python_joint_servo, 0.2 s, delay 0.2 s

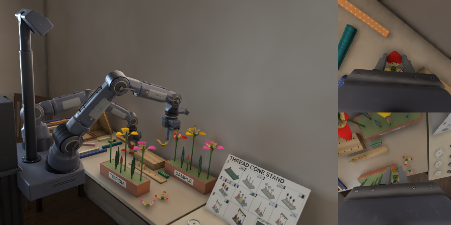R joints 4 33 -15 69 -11 73 -2, 541 -379 293, 0 0 -100, -20 -98 0, 19. L joints -10 82 -7 42 -26 51 53, 691 108 30, 18 10 -98, 49 -87 0, 42. Torso joints 577. Base. Camera -552 -1445 925, 68 67 -30, 72 -69 8
right.servo_j([0.067, 0.583, -0.264, 1.205, -0.197, 1.269, -0.033])
right.gripper.move(0.019)
left.servo_j([-0.169, 1.439, -0.121, 0.736, -0.456, 0.898, 0.920])
left.gripper.move(0.042)
torso.move(0.577)
base.move(0.000, 0.000, 0.000)

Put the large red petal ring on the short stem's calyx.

right.servo_j([-0.106, 0.408, -0.236, 1.340, -0.259, 1.375, 0.038])
right.gripper.move(0.016)
left.servo_j([-0.169, 1.442, -0.120, 0.728, -0.455, 0.903, 0.918])
left.gripper.move(0.039)
